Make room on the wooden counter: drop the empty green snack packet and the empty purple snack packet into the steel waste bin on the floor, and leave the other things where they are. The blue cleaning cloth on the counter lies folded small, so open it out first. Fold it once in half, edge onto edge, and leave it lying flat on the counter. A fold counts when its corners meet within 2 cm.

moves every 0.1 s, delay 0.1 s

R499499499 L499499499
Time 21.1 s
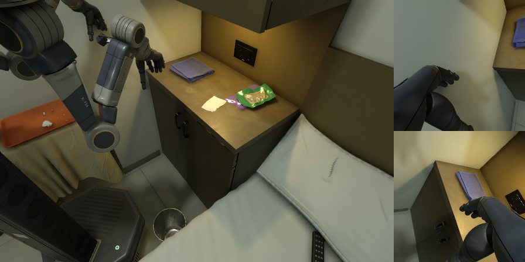C546 R456597420500600500514500599096t515488623i521606624m504606625r487607622l472604602e429605355 L394578480500600500486500401096t515512623i521394624m504394625r487393622l472396602e349582417

R499500499 L499500499
R499504499e500504500 L499504499e500504500
R499508499e501509500 L498508499e500509500
R499512499e502514500 L498512499e500513501
R499516499e502517500 L499516499e500517501
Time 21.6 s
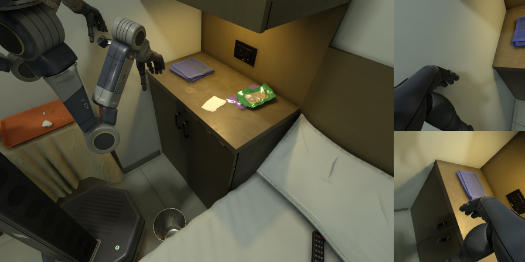C546 R456599420500600500514500599096t515488623i521606624m504606625r487607622l472604602e429609356 L394581479500600500486500401096t515512623i521394624m504394625r487393622l472396602e349586417

R498520499e500520500 L499520499e500520500
R498523500e496522501 L499523500e499522499
R499525499e492522501 L499525499e498523498
R499522499e496521501 L498522499e499521499
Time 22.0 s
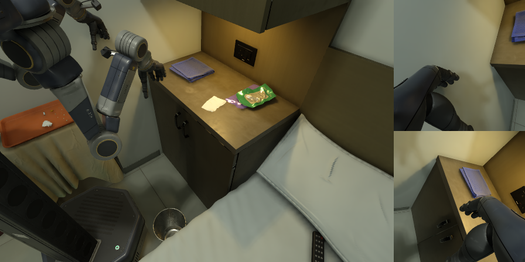C546 R456609420500600500514500599096t515488623i521606624m504606625r487607622l472604602e426619356 L394591480500600500486500401096t515512623i521394624m504394625r487393622l472396602e348595417

R499520499e499520501 L498520499e500521500
R499520499e500520500 L499520499e500520500
R499519499e502520499 L499519499e500519501
R499519499e502520500 L499518499e500519501
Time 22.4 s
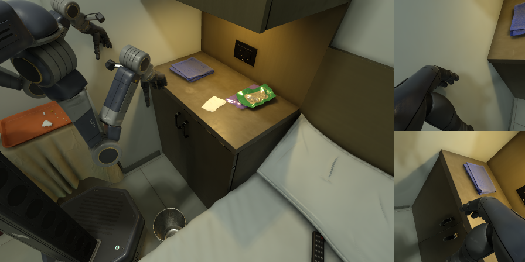C546 R456619420500600500514500599096t515488623i521606624m504606625r487607622l472604602e426628356 L394600480500600500486500401096t515512623i521394624m504394625r487393622l472396602e348604417

R499518499e502520500 L499518499e501519501
R499519499e500520500 L499520499e500520500
R499519499e501520500 L499519499e500520500
R499520499e500520500 L499520499e500520500
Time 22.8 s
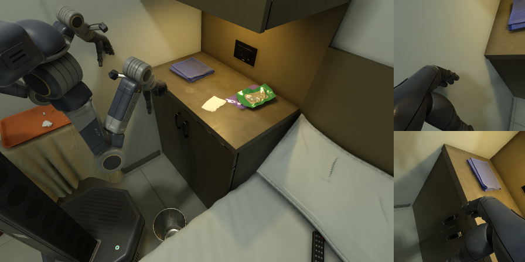C546 R456628420500600500514500599096t515488623i521606624m504606625r487607622l472604602e426636356 L394609479500600500486500401096t515512623i521394624m504394625r487393622l472396602e348613417

R499519499e500520500 L499519499e500520500
R499518500e501520500 L499519499e500519500
R498518500e502519499 L499518500e500519500
R499518499e502519499 L499517500e501519501
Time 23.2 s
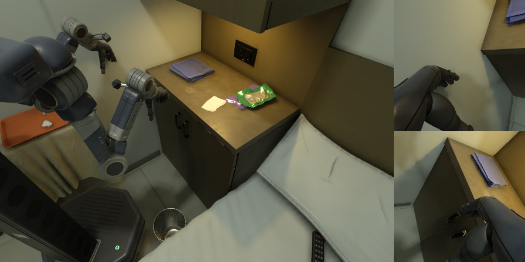C546 R456636420500600500514500599096t515488623i521606624m504606625r487607622l472604602e426645356 L394618479500600500486500401096t515512623i521394624m504394625r487393622l472396602e348622417

R499519499e500520500 L498519499e500520500
R499519499e501520500 L498519499e500520500
R499519499e502520500 L499519499e500520500
R499519499e502520500 L499519499e500520501
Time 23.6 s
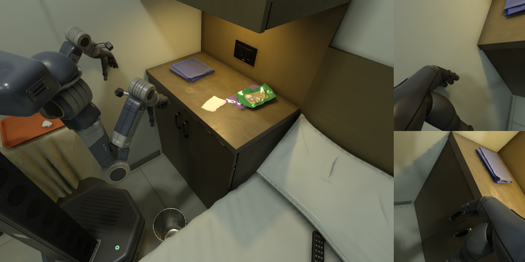C546 R456645420500600500514500599096t515488623i521606624m504606625r487607622l472604602e426654356 L394626480500600500486500401096t515512623i521394624m504394625r487393622l472396602e348631417

R499520499e500521500 L499521499e500521500
R499520499e499521500 L499521499e500521500
R499520500e500520500 L499520499e500520500
R499519500e501520500 L499518499e500519501
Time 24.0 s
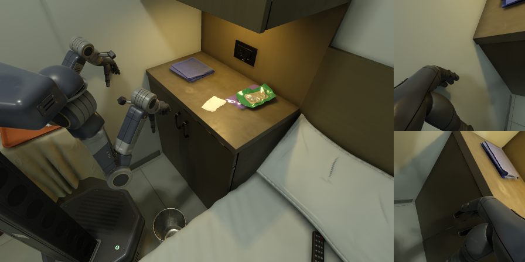C546 R456654420500600500514500599096t515488623i521606624m504606625r487607622l472604602e426663356 L394636479500600500486500401096t515512623i521394624m504394625r487393622l472396602e348640417

R499518499e502520499 L499518500e501519501
R499519499e502520499 L499519500e500520500
R499518499e503520499 L499518499e501519501
R499514499e509518499 L499515499e502518502
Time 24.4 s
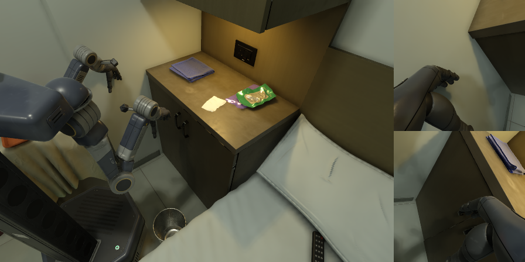C546 R456663420500600500514500599096t515488623i521606624m504606625r487607622l472604602e427672356 L394645480500600500486500401096t515512623i521394624m504394625r487393622l472396602e348649417

R499510499e509514499 L499510499e502513502
R500506500e504508500 L499506499e501507501
Re500502500
hold
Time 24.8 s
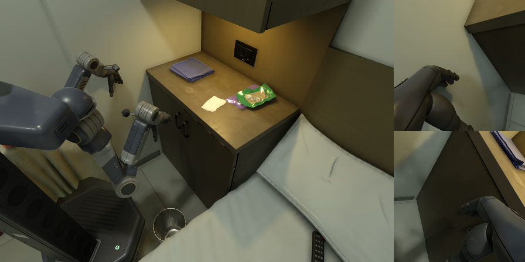C546 R456667420500600500514500599096t515488623i521606624m504606625r487607622l472604602e429676356 L394649479500600500486500401096t515512623i521394624m504394625r487393622l472396602e349652417

R499500499
hold
hold
R505479498500504499500t500501500i500499500r500499500l500499500
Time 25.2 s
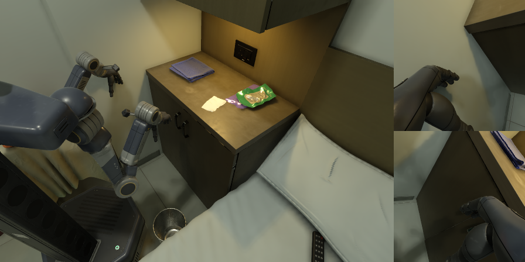C546 R456667420500600500514500599096t515488623i521606624m504606625r487607622l472604602e429676355 L394649479500600500486500401096t515512623i521394624m504394625r487393622l472396602e349652417

R511458498500507498500t500507502i500497501m500498500r500498500l500499501
R513451498500508498500t500502501i500498501e573467503
R514452498499509499500t500501501i500498501m500497500r500497500l500498501e570457500
R518454500499509499500r500498500l500498501e564447493
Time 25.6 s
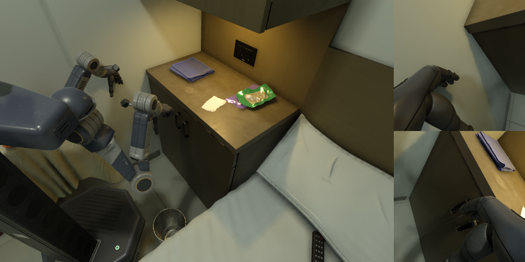C546 R461650419502600500524500597096t515491624i521604625m504605625r488605622l472603603e458662356 L394649479500600500486500401096t515512623i521394624m504394625r487393622l472396602e349653417

R524457502500510498500t500501500i500498500m500497500r500498500e552442487
R532463505500510498500t500507501i500498500m500498500e540444482
R538471509499510498500t500502500m500497500r500498500l500501500e529448483
R542480512499510498500l501498501e519462492
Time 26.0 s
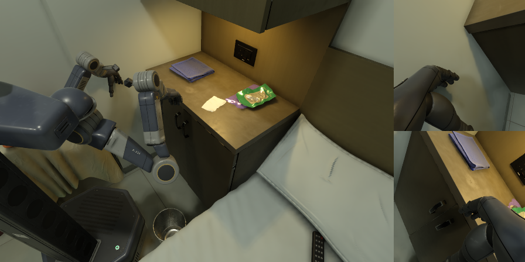C546 R473633421504600498538501593091t515495625i521600625m504602625r488602622l472602604e477637350 L394649479500600500486500401096t515512623i521394624m504394625r487393622l472396602e349653417

R545486513500510498500t500499500m500499500r500498500l501500500e511477502
R546489514500509498500i500499500m500499500l500498501e508485508
R546491514500508497500t500501500r500498500l500501500e507486510
R546493515500508497500t500506501i500497501m500498500l500498501e507486512
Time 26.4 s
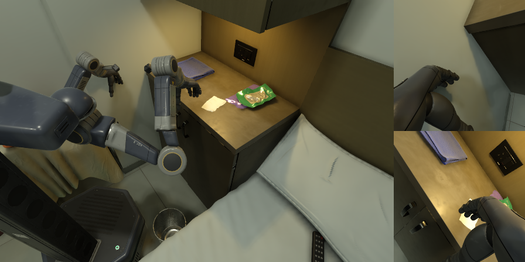C546 R494627428506600496551501586090t515494625i521600625m504600625r488600622l472601604e482628352 L394649479500600500486500401096t515512623i521394624m504394625r487393622l472396602e349652417

R547494515500508497500t500502500i500498500m500497500r500498500l500501500e507486514
R547496516500508497500t500508501i500495501l500497501e506487515
R546499516500507498500t500499499i500499499m500498500r500498500l500498501e505488517
R546501516500507498500t500504500i500499500m500498500l500498501e504489518
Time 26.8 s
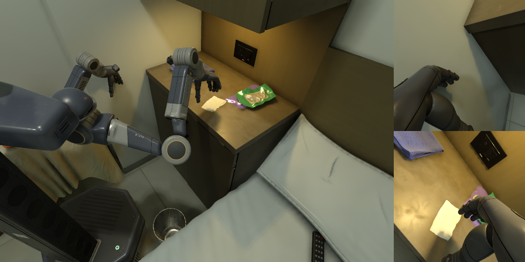C546 R515625435508600494561500579081t515500625i521596626m504597625r488598622l472599605e484621359 L394649479500600500486500401096t515512623i521394624m504394625r487393622l472396602e349653417

R546503517500507497500t500509500i500496500m500496500r500498500l500499501e504487520
R546505517499506497500t500498500i500500499m500499500
R546507517499505498500t500496499i500500499l500499501
R545508518500505498500i500502500m500501500r500499500
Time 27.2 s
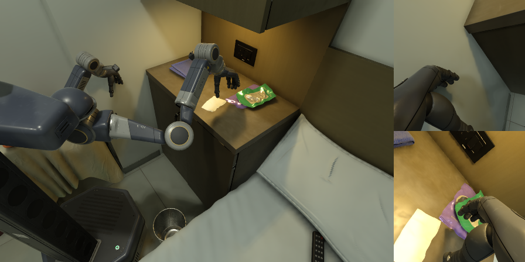C546 R535626443509599492569499573076t515503625i521594625m504595625r488596622l472597606e486615369 L394649479500600500486500401096t515512623i521394624m504394625r487393622l472396602e349653417

R544508518500505498500t500498499i500500501m500499500r500499500l500499500
R541508516500504498500i500499500m500499500r500499500
R537507514500504497500i500499500
R527505511500503498500
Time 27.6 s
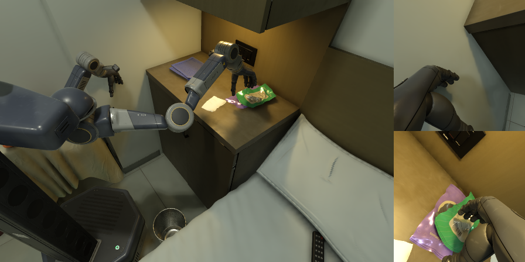C546 R555629451510599491574499567080t515499624i521594626m504594625r488595622l472596606e484607383 L394649479500600500486500401096t515512623i521394624m504394625r487393622l472396602e349653417

R512503506
hold
hold
R499500499500500499500
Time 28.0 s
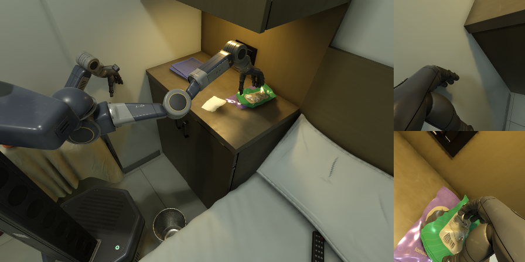C546 R560631453510599491575498566080t515499624i521594626m504594625r488595622l472596606e483604388 L394649479500600500486500401096t515512623i521394624m504394625r487393622l472396602e349653417

R500506500
R504520503
R506529505
R505528504
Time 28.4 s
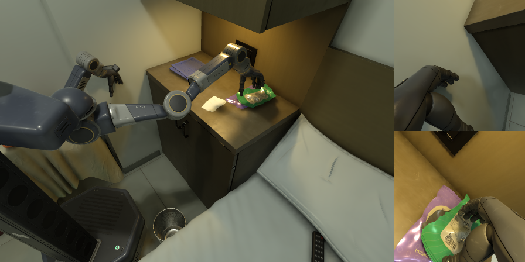C546 R562637454511599491575498566080t515499624i521594626m504594625r488595622l472596606e482606390 L394649479500600500486500401096t515512623i521394624m504394625r487393622l472396602e349653417

R502521502
R500513500
R498507500
R498505499t500501501
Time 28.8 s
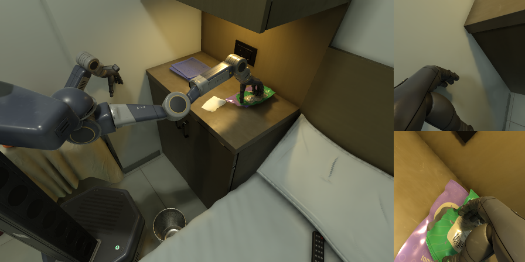C546 R563644455511599491575497566081t515498624i521594626m504594625r488595622l472596606e481609391 L394649479500600500486500401096t515512623i521394624m504394625r487393622l472396602e349653417

L500500500
Rt501508501i500496500m500495500r500495500l500487503
Rt501505500
Ri500496500m500495500r500495500l500489502
